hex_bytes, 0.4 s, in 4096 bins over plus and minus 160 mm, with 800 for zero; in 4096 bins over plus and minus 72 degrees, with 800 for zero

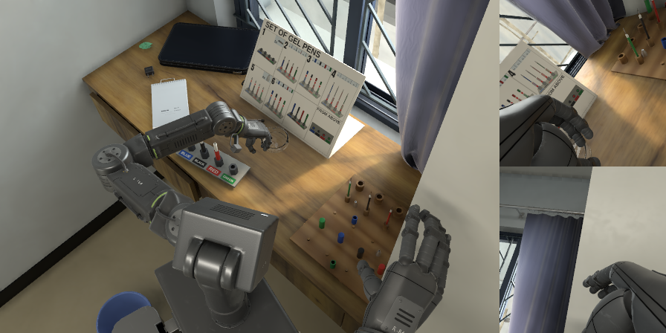R 124 525 248, 10 42 90, 58 -76 29, 81, tips 13 -10 103, 18 89 104, 3 90 105, -11 90 102, -24 88 86. L -64 1115 841, -2 100 0, -91 -2 -42, 19, tips 12 -24 104, 20 -56 105, 6 -55 106, -8 -34 55, -18 -33 50. Base. Camera 2165, -7 82 57, 100 8 0

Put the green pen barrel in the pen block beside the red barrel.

7FE802803800800800000800800800800800800800800800800800800800800800B834C57D0804802880C19800800800800800800800800800800800800800800800800800800
